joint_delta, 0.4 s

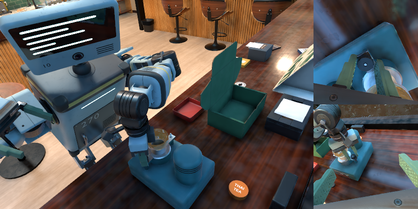R joints 74 83 15 138 -73 76 34, 344 -283 322, 77 49 -42, 51 -86 -7, 110. L joints 133 -4 -89 67 -73 97 -63, 493 -81 134, 0 0 -100, -71 70 -1, 31. Torso joints 426. Base. Camera 846 -325 650, -58 55 -60, 74 66 -12

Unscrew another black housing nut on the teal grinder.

L506500491500508494632489 B500500500
